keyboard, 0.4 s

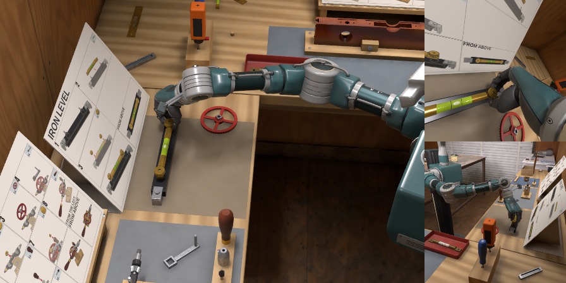R -134 1367 1331, 0 100 0, -68 0 73, 20, tips 14 28 124, 24 64 125, 6 62 125, -9 40 59, -21 39 53. Base. Camera 1426, -1 74 68, 100 1 0

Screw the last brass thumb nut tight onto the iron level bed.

> a1 q20 z5 thumb -2 -12 2 index 1 10 2 middle 0 8 2 ring 0 0 1 little 0 0 1
